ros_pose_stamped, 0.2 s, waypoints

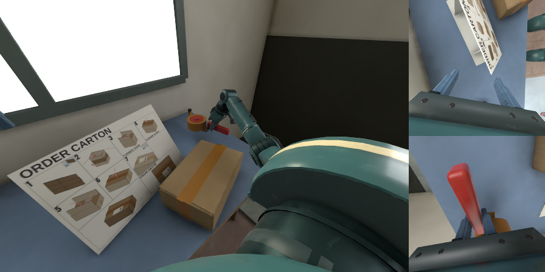R 558 -542 82, 36 6 -93, -18 98 -1, 22. L 585 109 342, -7 -16 -98, -94 33 1, 80. Base. Head -42 37. Camera 94 -58 528, 59 -53 -60, -67 -74 0
right_pose: {position: {x: 0.5585, y: -0.5418, z: 0.0820}, orientation: {x: -0.088, y: 0.979, z: 0.014, w: 0.185}}
right_gripper: {position: 0.0218}
left_pose: {position: {x: 0.5852, y: 0.1094, z: 0.3418}, orientation: {x: 0.576, y: -0.813, z: 0.046, w: 0.075}}
left_gripper: {position: 0.0797}
base: {forward: 0.0000, left: 0.0000, turn_left: 0.000}
head: {pan: -0.734, tilt: 0.648}

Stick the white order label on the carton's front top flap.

right_pose: {position: {x: 0.5587, y: -0.5416, z: 0.0563}, orientation: {x: -0.088, y: 0.978, z: 0.015, w: 0.190}}
right_gripper: {position: 0.0000}
left_pose: {position: {x: 0.5850, y: 0.1095, z: 0.3420}, orientation: {x: 0.576, y: -0.813, z: 0.046, w: 0.075}}
